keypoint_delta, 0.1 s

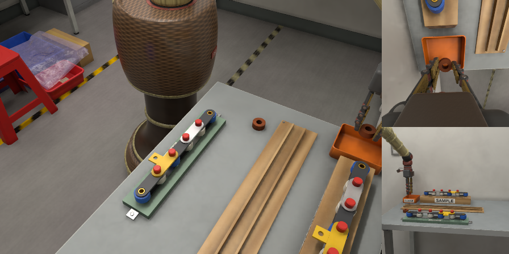R 461 617 596, -1 100 0, -84 -1 54, 36. Base. Camera 1481, -1 72 70, 100 1 0

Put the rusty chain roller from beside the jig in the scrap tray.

R500512501493500504511501492 B500500500
